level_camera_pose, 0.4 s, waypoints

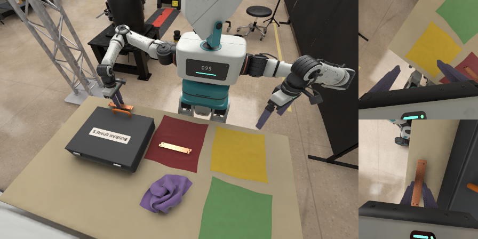R -396 751 702, 0 100 0, -26 0 -97, 27. L 387 564 430, 0 100 0, -85 0 -53, 128. Base. Camera 780, -2 79 61, 100 2 0
R401688426500600500474500403027 L597641358500600500415500447128 B500500500

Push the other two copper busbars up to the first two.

R410678420501600500474500403016
